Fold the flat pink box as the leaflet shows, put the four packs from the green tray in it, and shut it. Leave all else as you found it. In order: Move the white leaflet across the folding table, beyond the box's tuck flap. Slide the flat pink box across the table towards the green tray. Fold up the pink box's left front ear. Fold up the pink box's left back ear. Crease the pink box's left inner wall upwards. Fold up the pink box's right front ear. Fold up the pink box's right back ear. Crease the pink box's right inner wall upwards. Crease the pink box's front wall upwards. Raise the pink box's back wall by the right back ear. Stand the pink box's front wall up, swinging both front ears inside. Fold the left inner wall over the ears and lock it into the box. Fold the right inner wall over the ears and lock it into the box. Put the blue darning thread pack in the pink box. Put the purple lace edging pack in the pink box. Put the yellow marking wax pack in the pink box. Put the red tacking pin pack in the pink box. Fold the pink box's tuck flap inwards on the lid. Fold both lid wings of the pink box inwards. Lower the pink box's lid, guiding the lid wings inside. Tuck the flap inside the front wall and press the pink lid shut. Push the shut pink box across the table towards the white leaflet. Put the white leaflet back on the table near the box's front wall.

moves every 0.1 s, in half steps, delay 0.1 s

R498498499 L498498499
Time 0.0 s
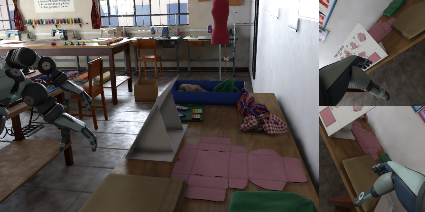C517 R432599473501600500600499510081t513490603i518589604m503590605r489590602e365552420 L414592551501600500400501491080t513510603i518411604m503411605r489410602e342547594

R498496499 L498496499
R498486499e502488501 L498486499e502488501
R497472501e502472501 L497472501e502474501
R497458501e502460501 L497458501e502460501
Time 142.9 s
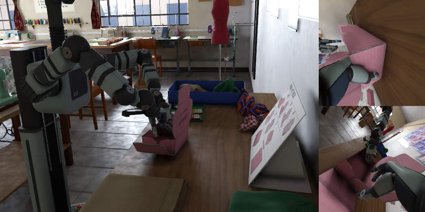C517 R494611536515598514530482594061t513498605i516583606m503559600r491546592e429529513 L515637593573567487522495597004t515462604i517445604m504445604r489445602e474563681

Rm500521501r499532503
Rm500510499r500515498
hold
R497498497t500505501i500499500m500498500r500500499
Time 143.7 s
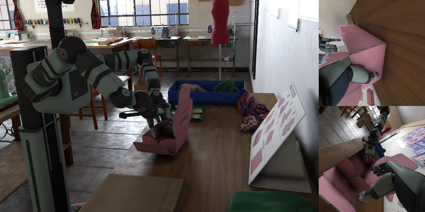C517 R493609531519597517531477592069t513500605i518582606m503582605r490582602e427530510 L515637593573567487522495597004t515462604i517445604m504445604r489445602e474563681

R479486450514506490500t500511500i500490500m500489500r500490500
R479490450512506491500t500506500i500490500m500490500r500489500
R481496451512506491500t500504500i500495500m500495500r500495500
R482504449511504493500t500502500i500496500m500496500r500496500
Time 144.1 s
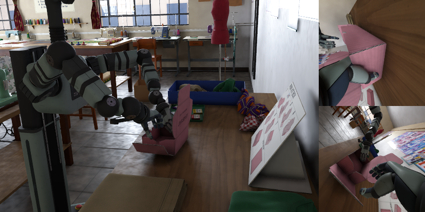C517 R489607521527593525533466588045t513511605i518569605m503568605r490569602e420532501 L515637593573567487522495597004t515462603i517445604m504445604r489445602e474563681

R481516451510502495500t500507499i500497500m500499500
R484522454508502496500t500499500i500499500r500499500
R485528459506502496500t500499500i500499500m500499500r500499500
R484532460505500498500
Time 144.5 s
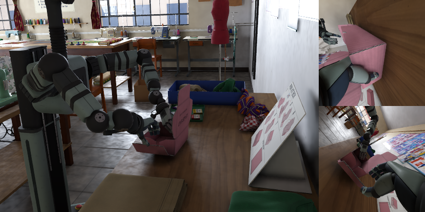C517 R486610511531590531533459585040t513514604i518566605m503567605r490567602e415540493 L515637592573567487522495597004t515462603i517446604m504445604r489445602e474563681

R486534463505500498500
R487536466505500498500
R493542489505500498500
R502552518505500498500
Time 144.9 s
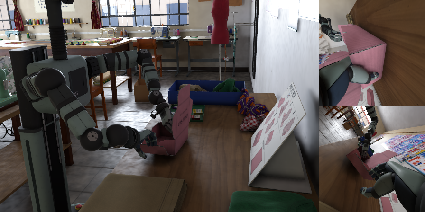C517 R484617503533588535532455584040t513513604i518566605m503566605r490566602e413551487 L515637592573567487522495597004t515462603i517446604m504445604r489445602e474563681

R512552543
R517546555503500499500
R518520562505500498500
R518492564507500498500
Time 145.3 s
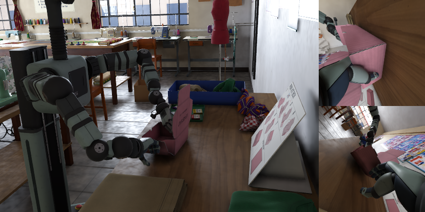C517 R486628512533587537531452582040t513513604i518566605m503566605r490566602e418558488 L515637593573567487522495597004t515462603i517445604m504445604r489445602e474563681

R520470564508500496500
R519464566510500495500
R522468569510500495500
R521476571m500501500
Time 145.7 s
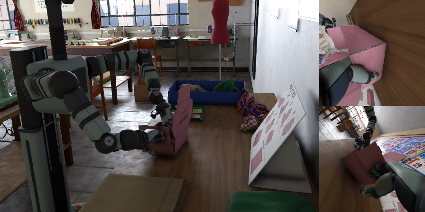C517 R491622525536583543530446579040t513513604i518566605m503565605r490566602e422554492 L515637593573567487522495597004t515462603i517445604m504445604r489445602e474563681

R523488572503500499500
R521500571498500499500
R518516562487500506500i500502500
R514526552473500510500i501508501
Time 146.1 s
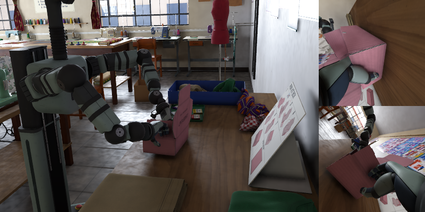C517 R496621539536583543530446579035t513513604i517556603m503565605r490566602e427550498 L516637593573567488521494597004t515463604i517447604m504446604r489446601e474563681

R511528542461498514500i501516503 Lt501472484i501509497m500504498
R507528528451500519500i501513502
R505524517448500520500i500507500
R503524510449500518500i500503500 Lt502472484i499508497
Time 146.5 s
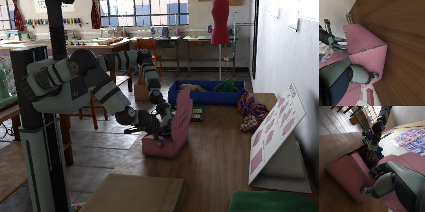C517 R497627545526595518534474590043t513513604i518570606m503566605r490566602e434540511 L516637593573567488521494598004t514463604i518447604m504445604r489445602e474563681

R499528502454502516500i500497500 Lr501504499
R498530495461502514500i500495500
R498520493475500510500
R498508495i500497500
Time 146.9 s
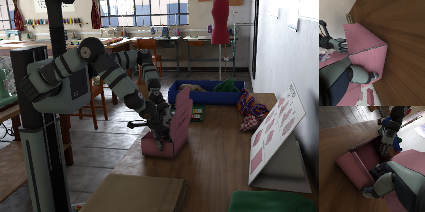C517 R497633545515598488536506593042t513513604i518568605m503566605r490566602e438533528 L516637593573567488522494598004t514462604i517446604m504445604r490444602e474563681

Ri500497500
hold
Rt500501500i500499500m500499500r500499500
R495504496502502494500t500505500m500495500r500495500
